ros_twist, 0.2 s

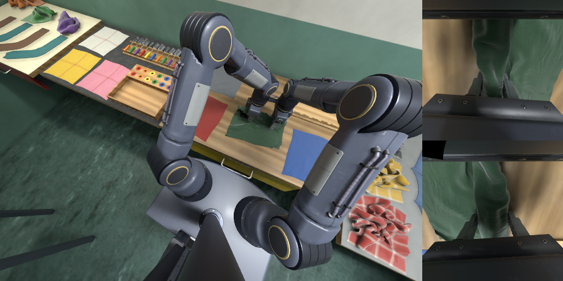R 507 -51 836, 0 0 -100, 97 23 0, 60. L 482 56 835, 0 1 -100, -99 -15 0, 33. Base. Head 30 66. Camera 25 29 1463, 35 20 -92, 50 -87 0

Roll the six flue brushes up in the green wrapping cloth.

right_twist: {linear: {x: 0.003, y: 0.003, z: -0.003}, angular: {x: 0.00, y: 0.00, z: 0.00}}
right_gripper: {position: 0.057}
left_twist: {linear: {x: 0.002, y: 0.001, z: -0.003}, angular: {x: 0.00, y: 0.00, z: 0.09}}
left_gripper: {position: 0.031}
cmd_vel: {linear: {x: 0.000, y: 0.000}, angular: {z: 0.00}}
head: {pan: 0.00, tilt: 0.00}
